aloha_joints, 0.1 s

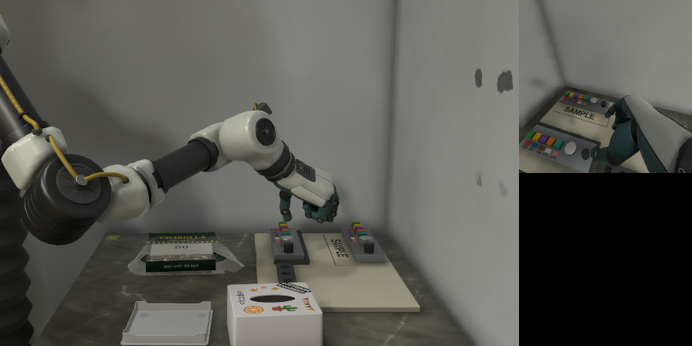R joints 6 38 101 21 -58 68, 526 -429 104, 38 35 -85, 67 -74 0, 40, tips 15 9 124, 15 84 125, 6 43 74, -10 40 66, -22 39 60. Torso joints 345. Camera -384 -1154 411, 72 67 -19, 68 -73 1
[0.101, 0.656, 1.764, 0.374, -1.017, 1.191, 0.41, 0.015, 0.009, 0.124, 0.015, 0.084, 0.125, 0.006, 0.043, 0.074, -0.010, 0.040, 0.066, -0.022, 0.039, 0.060, 0.345]

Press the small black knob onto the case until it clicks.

[0.055, 0.737, 1.770, 0.440, -0.947, 1.241, 0.42, 0.015, 0.009, 0.124, 0.015, 0.084, 0.126, 0.006, 0.044, 0.074, -0.010, 0.040, 0.066, -0.022, 0.039, 0.060, 0.345]
